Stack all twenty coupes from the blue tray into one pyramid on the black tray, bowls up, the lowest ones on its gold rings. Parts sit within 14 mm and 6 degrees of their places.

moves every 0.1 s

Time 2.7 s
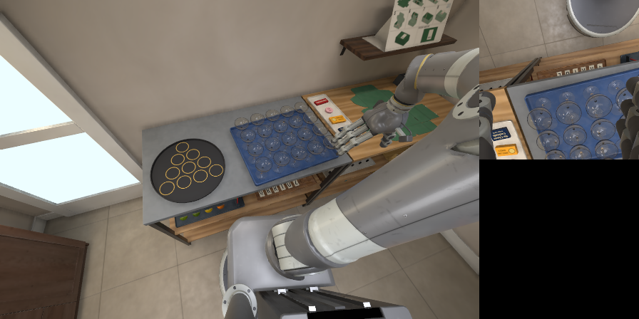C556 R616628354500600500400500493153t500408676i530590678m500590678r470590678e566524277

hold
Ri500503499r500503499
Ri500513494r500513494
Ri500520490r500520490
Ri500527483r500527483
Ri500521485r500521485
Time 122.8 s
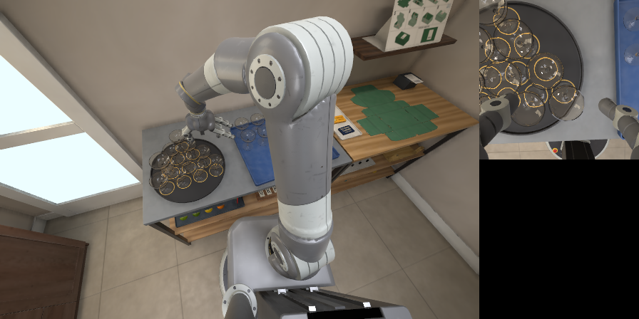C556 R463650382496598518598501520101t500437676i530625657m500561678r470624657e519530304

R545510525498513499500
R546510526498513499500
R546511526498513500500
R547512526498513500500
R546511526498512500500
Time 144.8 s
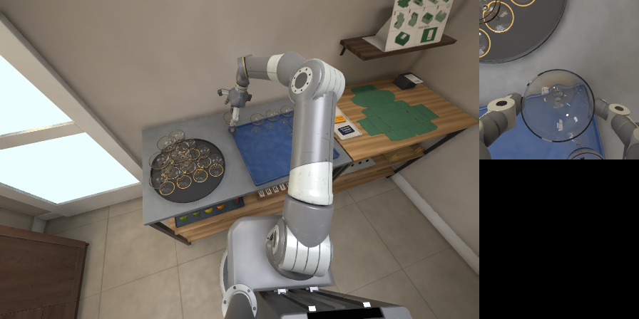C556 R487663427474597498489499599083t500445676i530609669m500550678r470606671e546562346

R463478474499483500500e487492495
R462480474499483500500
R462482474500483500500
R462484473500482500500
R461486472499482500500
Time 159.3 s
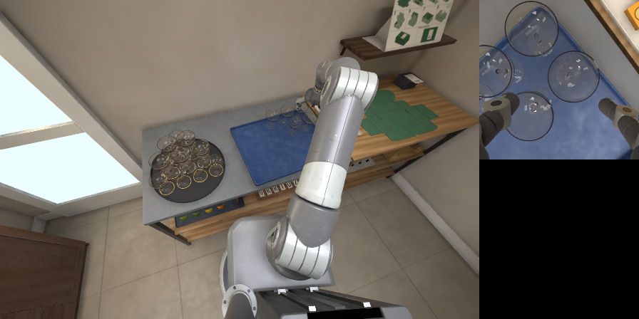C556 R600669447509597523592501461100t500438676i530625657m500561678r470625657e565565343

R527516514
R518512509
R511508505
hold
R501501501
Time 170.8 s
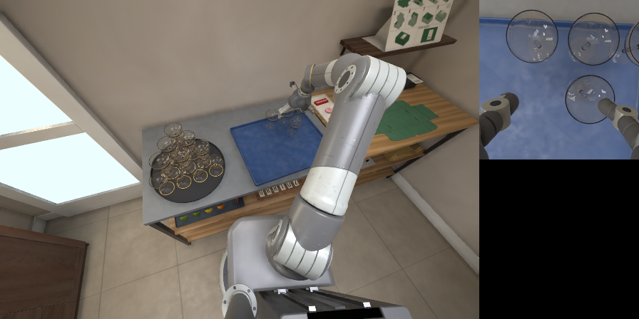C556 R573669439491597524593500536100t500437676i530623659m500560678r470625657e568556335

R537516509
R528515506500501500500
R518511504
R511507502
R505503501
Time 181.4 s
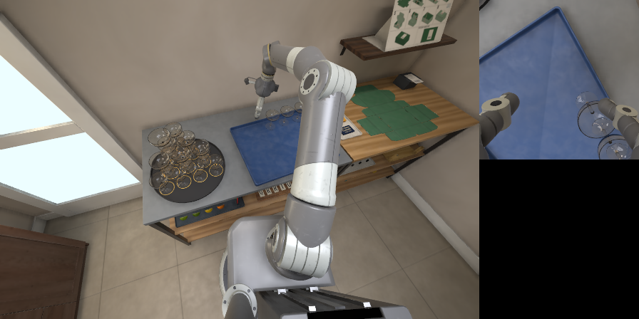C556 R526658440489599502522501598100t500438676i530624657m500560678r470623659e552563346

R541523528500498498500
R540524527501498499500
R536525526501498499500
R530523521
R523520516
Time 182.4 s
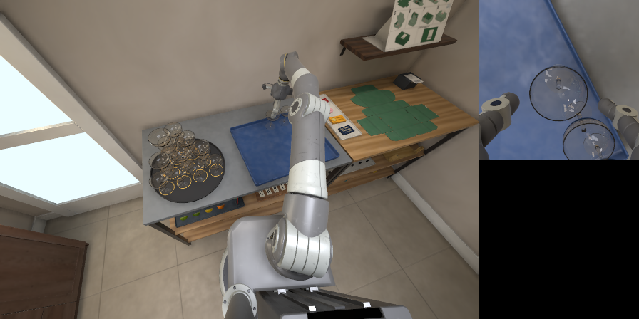C556 R551675458491600502518500598100t500438676i530624657m500560678r470623659e555594359

hold
R500502501t500501500m500499500r500502498
R500513501t500504500i500499501m500494500r500500499
R500525500t500503500i500500499m500497500r500502498
R500525500t500511500m500490500
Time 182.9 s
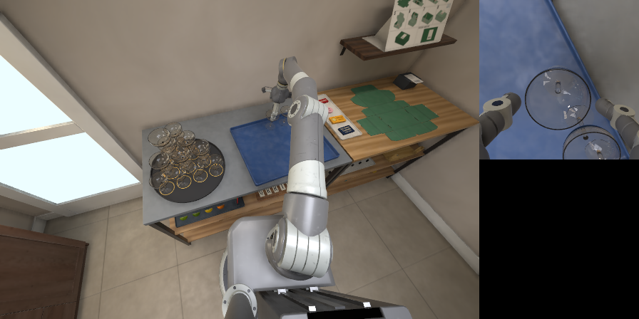C556 R551681458491600502518500598094t500440676i530623658m500557678r470620661e555597359

R500517500m500488500
R500507500t500508500m500489500
Rt500496500m500499500r500503497
R500502500t500499500i500502498m500494500r500499500
Ri500498502r500496504
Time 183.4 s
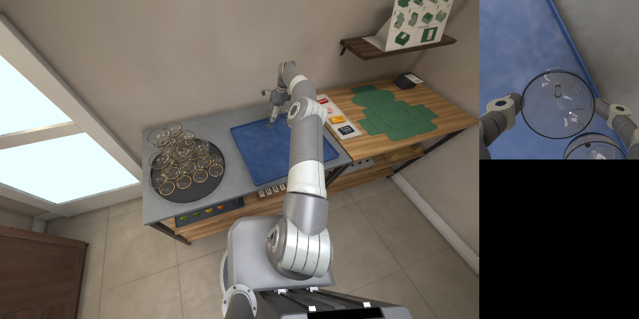C556 R551685458491600502518500598085t500443676i530619662m500551678r470620661e555599360

Rt500505499i500496503m500492499r500495504
Ri500496503r500495503
Rt500506500i500496503r500495504
Ri500495504m500493500r500493505
Rr500494504
R500499500i500498501r500498501
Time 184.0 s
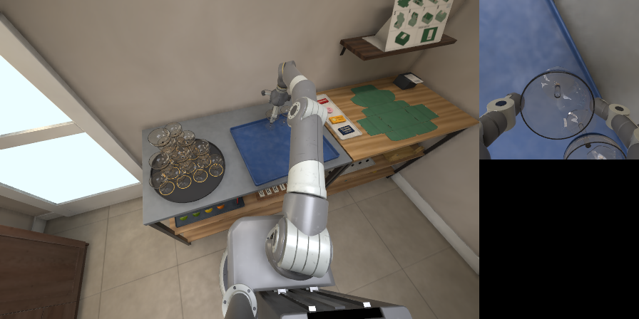C556 R551686458491600502518500598083t500444676i530611668m500550678r470609670e555599360

R499495499r500499501
R497489498m500492499r500497501
R494479495r500498501
R490470492
R482464486r500497502
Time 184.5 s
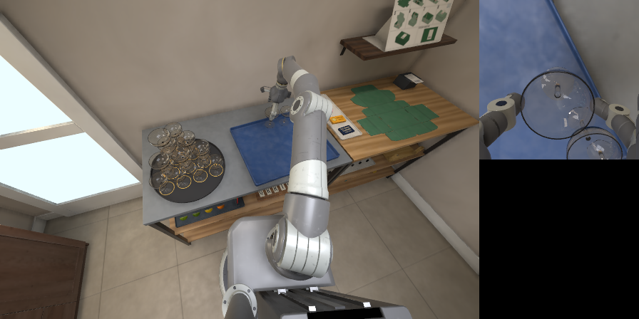C556 R549679456491600502518500598083t500444676i530605672m500550678r470606671e556590357

R475462481e501456484
R469464477499501500500
R467467474
R464471473500501500500
R462473472
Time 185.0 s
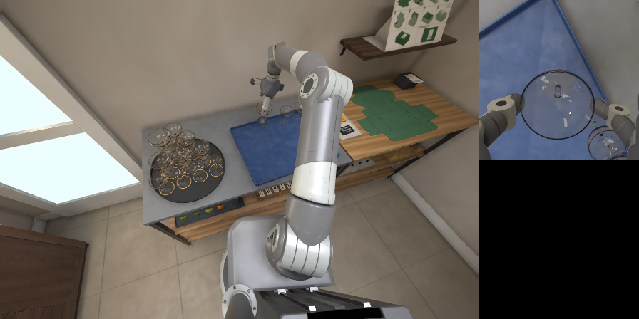C556 R532659443492600503520499598083t500444676i530605672m500550678r470603673e554566347

R462475471499501500500
R463476472
R463476472499501501500
R461476471e490477481
R461477471499501500500e490479482
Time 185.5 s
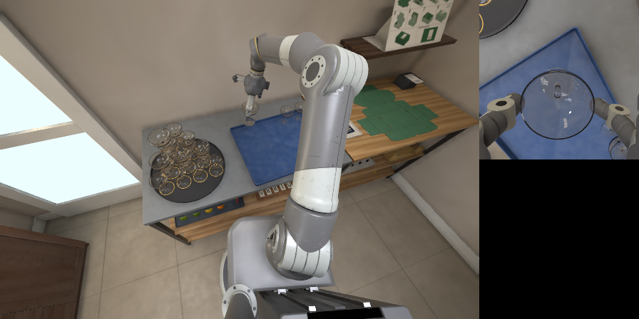C556 R513647429491600503522499598083t500444676i530605672m500550678r470603673e548550336

R462478471
R462478471499501500500
R461478471
R462478471500501500500
R462479471
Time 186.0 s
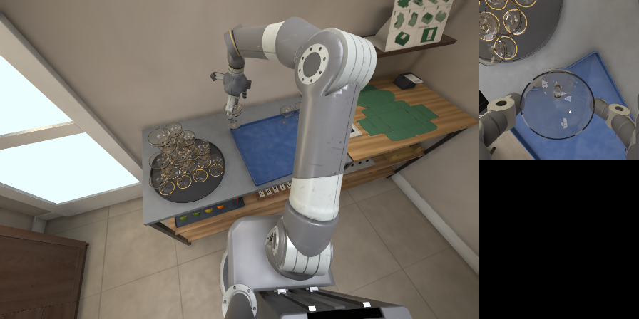C556 R490634411492600503524499597083t500444676i530605672m500550678r470603673e540540325

R461479471499501500500
R461480470499501501500
R460482470500501501500
R460484469500501500500
R460487469
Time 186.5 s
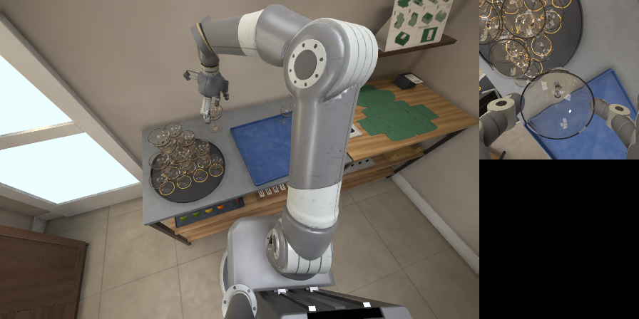C556 R471625396491600503526499597083t500444676i530605672m500550678r470603673e532533315

R459491470499501500500e488497493
R459497470e489499496
R461502471
R467507476
R474510482
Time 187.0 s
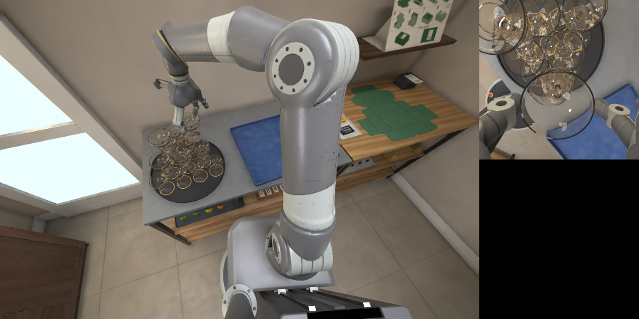C556 R449623379492600502527500596083t500444676i530605672m500550678r470603673e525533313

R484510489
R491507493
R496503497500500501500
hold
hold
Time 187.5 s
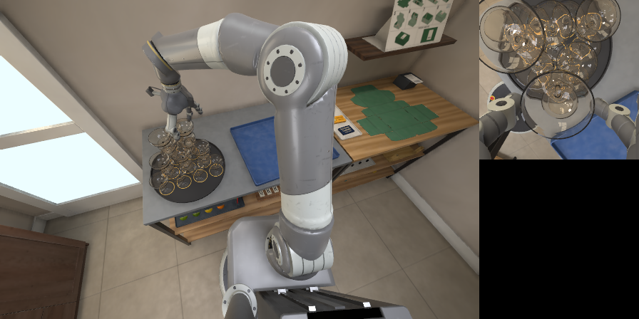C556 R442627375492600502527500596083t500444676i530605672m500550678r470603673e523533313

hold
hold
R497507499
R495514498
R496513498
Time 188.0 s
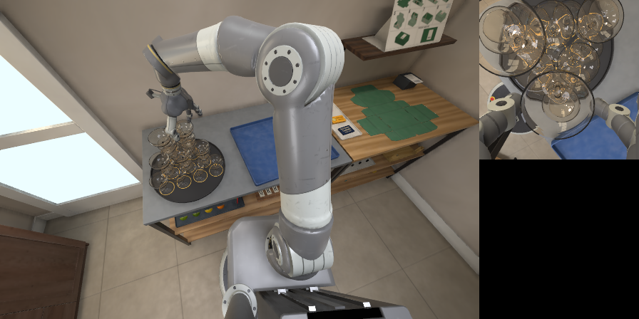C556 R442629375491600502527500596083t500444676i530605672m500550678r470603673e522534314

R499507499t500504500i500504497m500494500r500501499
R501502499501500501500t500501500i500502499m500498500r500500499
R501500500501500502500t500499500i500501500m500501500r500500501
Rt500498500m500502500
Rt500497500m500503500r500500501
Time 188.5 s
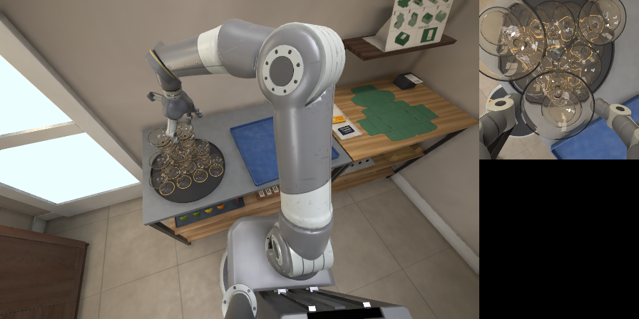C556 R441632374490599503527500596086t500443676i530605672m500551678r470604673e522534314

Rt500496500i500499501m500504500
Rt500494500i500510493m500507500r500510493
R502496499t500497500i500512491
R503490499t500499500i500514489r500510492
R502481498i500511491r500516487
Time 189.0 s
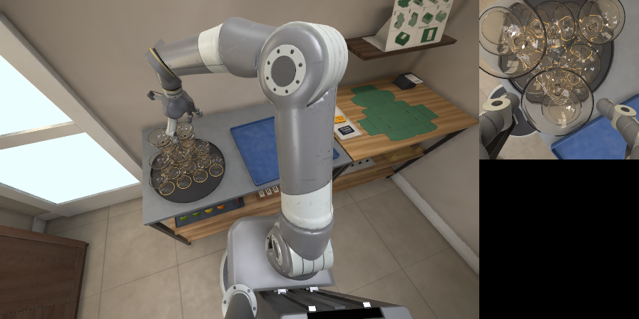C556 R442630374490599503527500596097t500438676i530616664m500558678r470609670e523533313

R503475500t500499500i500508493m500503500
R512476507r500513489
R524481516i500503498m500502500r500507494
R536488524500504500500r500507494
R542494528500508501500r500503497
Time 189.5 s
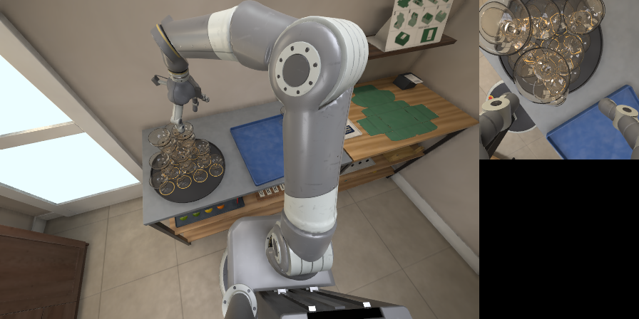C556 R451619380490599504529499596100t500438676i530625657m500561678r470620661e527531310

R544501528500511501500r500505496
R545507529500514501500e516501503
R543512529501516502500
R543514528501517502500
R541515526501517502500
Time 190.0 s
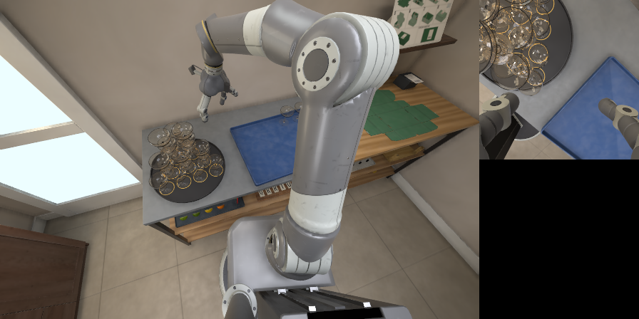C556 R472622395488599507551500586100t500438676i530625657m500561678r470624657e535530310

R538516526502518502500
R537516525502518501500
R536515523502518501500
R534515522503518501500
R533515522503518501500
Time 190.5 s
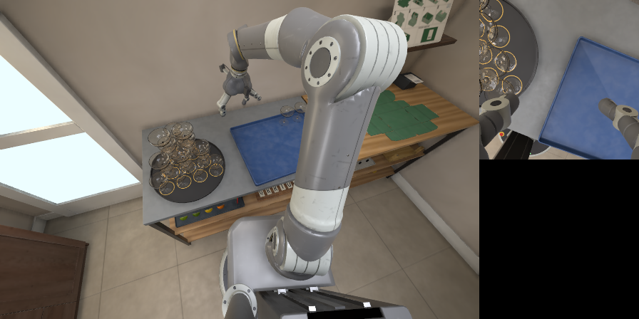C556 R493631409488598514577500564100t500438676i530625657m500561678r470624657e539532314

R533515522502518501500
R533514522502518501500
R532515521503518501500
R531515520503518501500e506506509
R531514520503518500500e506507511
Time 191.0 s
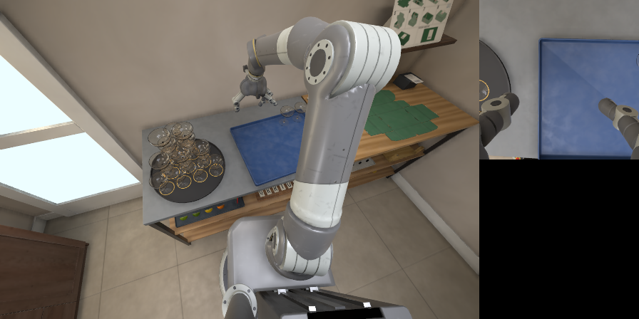C556 R513640422492597521595501531100t500437676i530625657m500561678r470624657e542536319

R532515521503518500500
R532515522503518500500
R532515522503518500500
R532515523503518500500
R533517523503518499500
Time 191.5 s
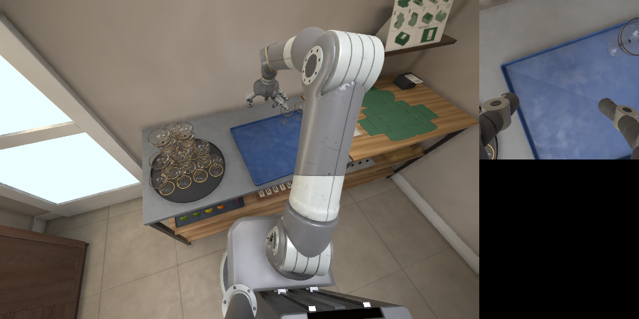C556 R531648435500596527600501496100t500437676i530625657m500561678r470624657e544541327

R534517523503518499500
R536518524503518499500
R538519526503518499500
R539520527503517499500
R539521528502516499500
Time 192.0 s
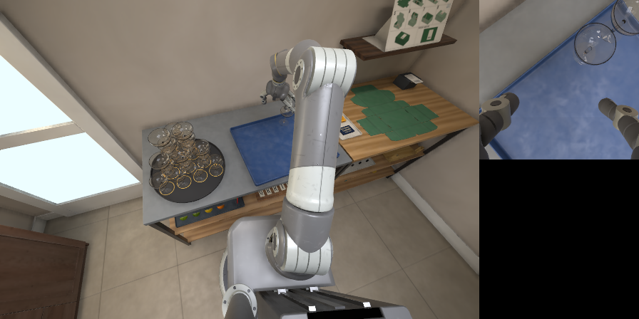C556 R551659449511595529593500463100t500437676i530625657m500561678r470624657e543553338

R539522527502515499500e507532524
R538524526502512498500e510534523
R536524524502509498500
R529522520502505499500
R522519516
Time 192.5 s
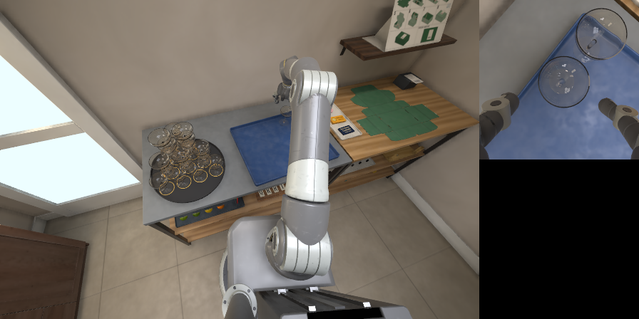C556 R570671462519594528583500445100t500437676i530625657m500561678r470624657e548572351

R516513510501500500500
R509508506
R504503502
R501501500
hold
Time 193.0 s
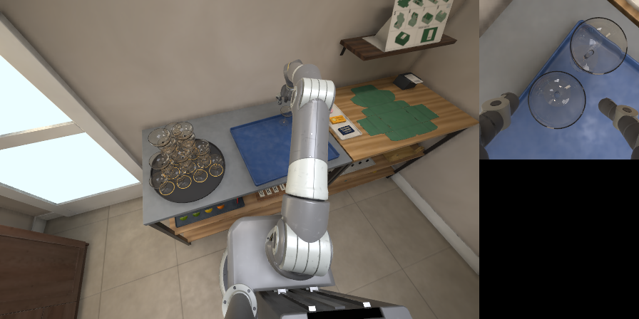C556 R575676466519594529583500445100t500437676i530625657m500561678r470624657e551578354

R500500500
R500502500m500499500
R500513500t500504500i500498502m500494500r500498502
R500525501t500503500i500500499m500497500r500500499
R500525501t500511500m500490500
